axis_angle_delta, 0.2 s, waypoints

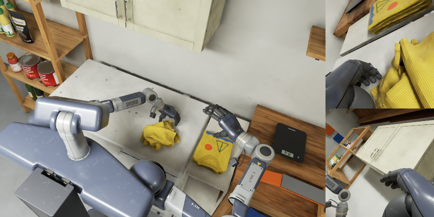R 429 -321 382, 33 69 -64, 27 58 77, 96, tips 15 -12 123, 21 106 124, 4 107 125, -13 107 122, -28 104 102. L 600 -77 14, 0 0 -100, -37 93 0, 72, tips 15 -4 124, 21 -91 125, 4 -90 125, -12 -92 122, -28 -93 108. Base. Camera -224 -374 1211, 59 24 -77, 44 -90 5

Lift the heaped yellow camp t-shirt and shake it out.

right position: 0.0 0.0 0.0; thumb: 0.0 0.0 0.0; middle: 0.0 0.0 0.0; ring: 0.0 0.0 -0.1
left position: -0.1 0.0 -0.2; rotation: 0.82 0.57 0.08 0.2; gripper: 7.0; thumb: 0.0 -0.2 0.0; index: 0.0 0.2 0.0; middle: 0.0 0.2 0.0; ring: 0.0 0.2 0.0; little: 0.0 0.2 0.1
base: 0.0 0.0 0.0
